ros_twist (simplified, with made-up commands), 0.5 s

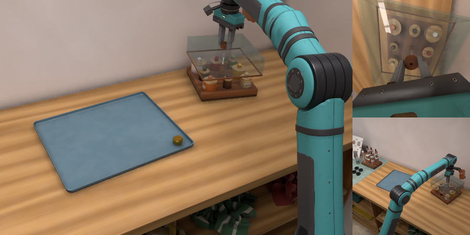R 862 90 172, 0 0 -100, 88 47 0, 33. Base. Camera -353 460 748, 80 -13 -59, -13 -99 4

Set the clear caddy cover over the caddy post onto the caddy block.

twist: {linear: {x: 0.000, y: 0.000, z: -0.028}, angular: {x: 0.00, y: 0.00, z: 0.00}}
gripper: {position: 0.000}
cmd_vel: {linear: {x: 0.000, y: 0.000}, angular: {z: 0.000}}
